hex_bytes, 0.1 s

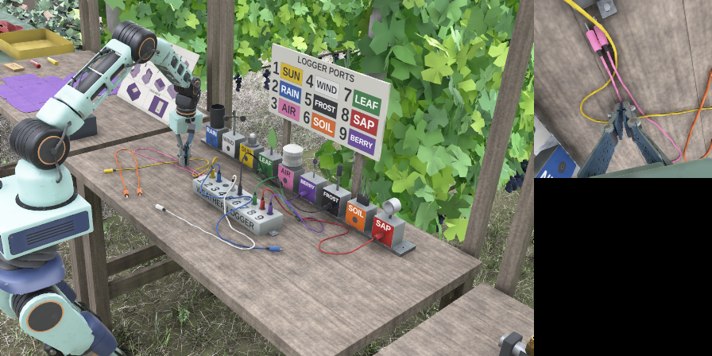R -239 901 1877, -6 99 10, -83 1 -55, 3. Base. Camera 922, 2 45 89, 100 -5 0

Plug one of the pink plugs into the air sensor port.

8047F57CB800800800FF1800800800
